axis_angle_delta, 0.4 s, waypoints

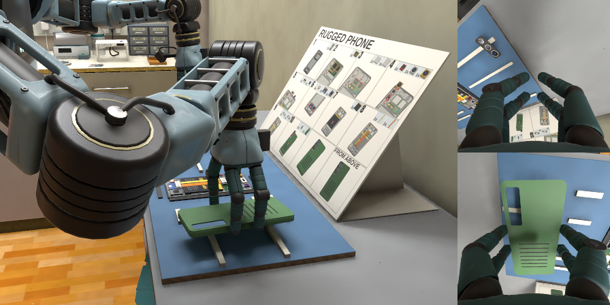R 421 -188 62, 0 -8 -100, -12 99 -8, 76, tips 19 -46 131, 19 47 131, -19 47 131, -19 -46 132. L 446 295 115, 12 -7 -99, 50 87 0, 12, tips 19 14 131, 19 -14 131, -19 -14 131, -19 14 131. Base. Camera 264 -749 384, 23 90 -36, 97 -24 2

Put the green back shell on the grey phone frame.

right position: -0.1 3.8 0.0; rotation: 0.03 0.07 1.00 34.8; gripper: 6.2; thumb: 0.0 0.3 0.0; index: 0.0 -0.5 0.0; middle: 0.0 -0.5 0.0; ring: 0.0 0.4 0.0
left position: 0.0 0.0 0.0; gripper: 1.2; thumb: 0.0 0.0 0.0; index: 0.0 0.0 0.0; middle: 0.0 0.0 0.0; ring: 0.0 0.1 0.0
base: 0.0 0.0 0.0
